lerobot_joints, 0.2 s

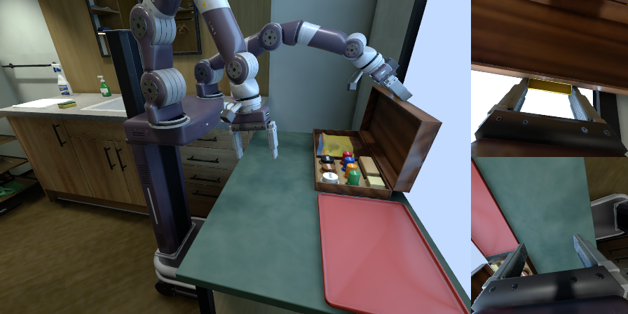R joints 14 0 29 123 2 18 -96, 356 -258 159, 16 -3 -99, -97 17 -16, 92. L joints -12 64 -6 47 -18 28 23, 785 69 262, 75 -1 -66, 2 100 0, 80. Torso joints 700. Base. Camera 453 -807 431, -25 86 -45, 97 26 -4
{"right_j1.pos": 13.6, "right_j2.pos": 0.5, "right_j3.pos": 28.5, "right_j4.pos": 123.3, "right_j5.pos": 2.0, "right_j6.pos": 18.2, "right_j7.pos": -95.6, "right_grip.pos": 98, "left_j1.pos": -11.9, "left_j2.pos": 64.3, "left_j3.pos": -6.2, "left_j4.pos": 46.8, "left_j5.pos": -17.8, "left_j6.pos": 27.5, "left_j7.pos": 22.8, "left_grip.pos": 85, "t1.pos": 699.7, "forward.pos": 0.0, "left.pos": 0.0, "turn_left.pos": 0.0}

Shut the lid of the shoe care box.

{"right_j1.pos": 13.6, "right_j2.pos": 0.5, "right_j3.pos": 28.5, "right_j4.pos": 123.3, "right_j5.pos": 2.0, "right_j6.pos": 18.2, "right_j7.pos": -95.6, "right_grip.pos": 98, "left_j1.pos": -11.9, "left_j2.pos": 63.7, "left_j3.pos": -5.9, "left_j4.pos": 47.6, "left_j5.pos": -18.2, "left_j6.pos": 27.1, "left_j7.pos": 23.1, "left_grip.pos": 80, "t1.pos": 699.8, "forward.pos": 0.0, "left.pos": -0.1, "turn_left.pos": 0.0}
